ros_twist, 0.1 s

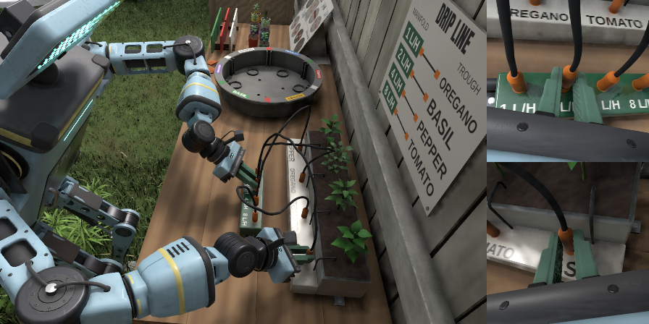R 759 -234 79, 77 35 -53, 41 -91 -1, 14. L 628 -6 69, 77 -17 -61, -22 -98 0, 14. Base. Camera 626 -629 771, -4 71 -71, 100 7 2

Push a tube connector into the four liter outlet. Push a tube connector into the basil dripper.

right_twist: {linear: {x: -0.006, y: -0.002, z: -0.046}, angular: {x: 0.00, y: 0.00, z: 0.00}}
right_gripper: {position: 0.000}
left_twist: {linear: {x: 0.002, y: 0.000, z: -0.054}, angular: {x: 0.00, y: 0.00, z: 0.00}}
left_gripper: {position: 0.000}
cmd_vel: {linear: {x: 0.000, y: 0.000}, angular: {z: 0.00}}
